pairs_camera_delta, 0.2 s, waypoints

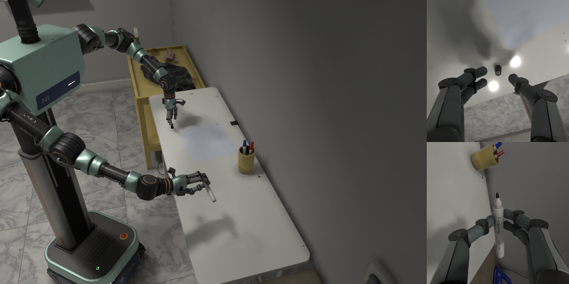R -36 162 1407, 84 0 54, 37 -73 -57, 10, tips 0 -13 145, 12 15 146, -12 15 146. L -230 -123 1996, 0 78 62, -19 61 -77, 37, tips 0 27 145, 12 -26 146, -12 -27 146. Camera 2046, 0 -78 -62

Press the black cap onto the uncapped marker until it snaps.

R: position x=+0 y=+0 z=+0 rotation rx=-0.1 ry=-0.5 rz=-0.7 grip=-10 thumb thumb_x=+0 thumb_y=+24 thumb_z=-13 index index_x=+0 index_y=-19 index_z=-8 middle middle_x=+0 middle_y=-19 middle_z=-8 | L: position x=-1 y=+15 z=+12 rotation rx=-0.7 ry=-0.1 rz=-0.1 grip=-6 thumb thumb_x=+0 thumb_y=-3 thumb_z=+0 index index_x=+0 index_y=+3 index_z=+0 middle middle_x=+0 middle_y=+3 middle_z=+0
